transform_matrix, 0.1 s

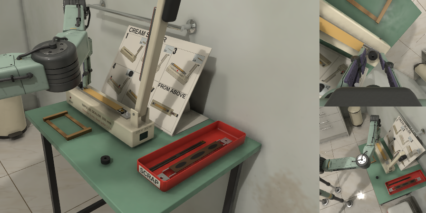R 784 -71 101, 0 0 -100, -17 99 0, 35. Base. Camera 11 -690 477, 83 33 -44, 39 -92 5
matrix: -0.986 -0.166 -0.002 0.784 -0.166 0.986 0.001 -0.071 0.001 0.001 -1.000 0.101; gripper: 0.035
base: 0.000 0.000 0.000

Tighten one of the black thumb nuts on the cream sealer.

matrix: -0.933 -0.359 -0.001 0.784 -0.359 0.933 0.000 -0.071 0.001 0.000 -1.000 0.100; gripper: 0.013
